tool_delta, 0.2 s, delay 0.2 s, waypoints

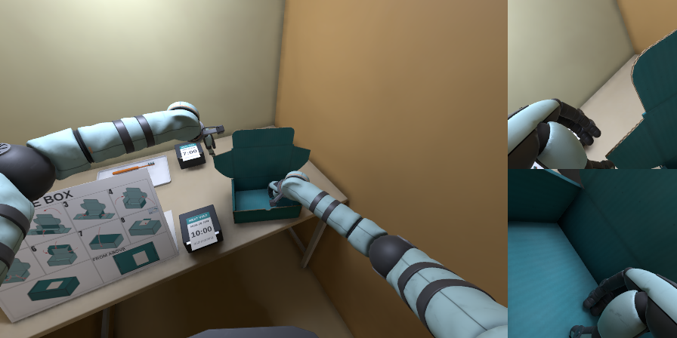R 82 626 484, 0 100 0, -37 0 93, 24, tips 14 21 104, 18 58 105, 4 58 105. L -139 409 522, 22 97 4, 21 0 -98, 30, tips 12 -18 104, 18 -60 105, 4 -61 105. Base. Head -2 40. Camera 1441, 0 69 72, 100 0 0

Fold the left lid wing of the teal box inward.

R491498498500500500501t493499500i501500500m500499500 L506497515500500501500t499500500i500498500m500499500 B500500500 E498501
